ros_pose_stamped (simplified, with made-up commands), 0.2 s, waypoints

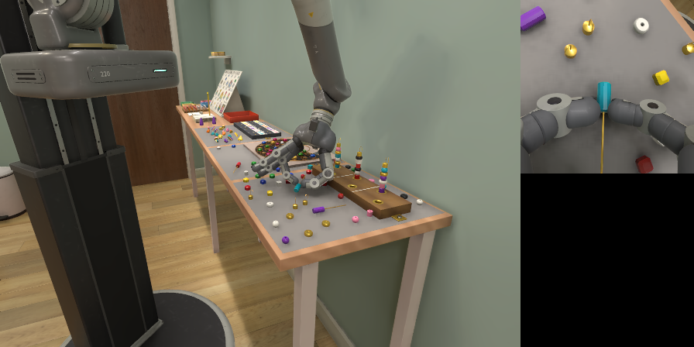R 404 288 826, -9 -57 -82, -97 -12 20, 6, tips 0 -18 158, 30 115 165, 0 11 160, -30 115 165. Base. Camera 693 -368 1138, -49 79 -36, 86 52 -3
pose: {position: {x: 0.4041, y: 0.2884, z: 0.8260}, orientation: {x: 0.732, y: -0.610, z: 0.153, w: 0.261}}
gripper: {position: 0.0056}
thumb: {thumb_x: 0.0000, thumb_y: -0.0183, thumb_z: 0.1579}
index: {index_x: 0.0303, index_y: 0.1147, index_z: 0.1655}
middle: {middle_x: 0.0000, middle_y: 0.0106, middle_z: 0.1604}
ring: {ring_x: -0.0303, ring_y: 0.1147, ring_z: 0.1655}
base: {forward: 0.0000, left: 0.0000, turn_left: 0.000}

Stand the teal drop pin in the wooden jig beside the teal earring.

pose: {position: {x: 0.4098, y: 0.3009, z: 0.8340}, orientation: {x: 0.725, y: -0.654, z: 0.077, w: 0.204}}
gripper: {position: 0.0000}
thumb: {thumb_x: 0.0000, thumb_y: -0.0170, thumb_z: 0.1574}
index: {index_x: 0.0303, index_y: 0.1178, index_z: 0.1634}
middle: {middle_x: 0.0000, middle_y: 0.0079, middle_z: 0.1587}
ring: {ring_x: -0.0303, ring_y: 0.1178, ring_z: 0.1634}
base: {forward: 0.0000, left: 0.0000, turn_left: 0.001}
